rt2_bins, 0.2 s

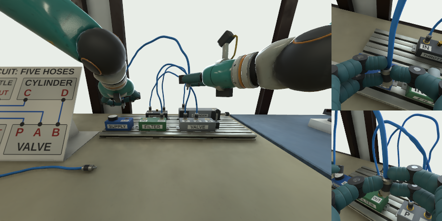R 553 -59 221, 85 52 -12, 52 -85 2, 5, tips 0 -13 129, 12 9 130, -12 10 132. L 603 166 146, 82 23 -53, 28 -96 1, 4, tips 0 12 129, 12 -7 131, -12 -11 131. Base. Camera 200 1 231, 96 2 -28, 2 -100 0

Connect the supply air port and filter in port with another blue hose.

0 136 138 136 131 125 112 255 128 128 128 128 128 128 128 128 128 139 131 126 134 107 146 255 128 128 128 128 128 128 128 128 128 128 128 128
